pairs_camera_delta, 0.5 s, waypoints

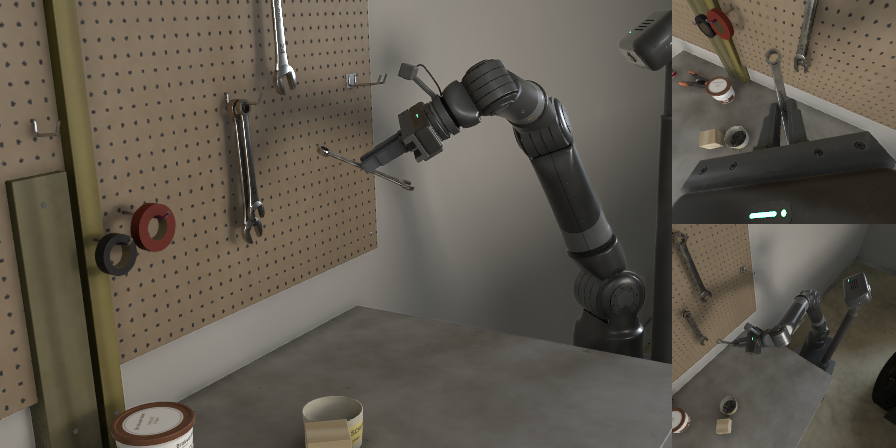R 54 -101 1325, -83 50 27, 0 -47 88, 12. Camera 619, -5 -97 -24

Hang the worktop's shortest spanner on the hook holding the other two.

position x=-91 y=-106 z=+28 rotation rx=+3.8 ry=-2.4 rz=+8.4 grip=-12
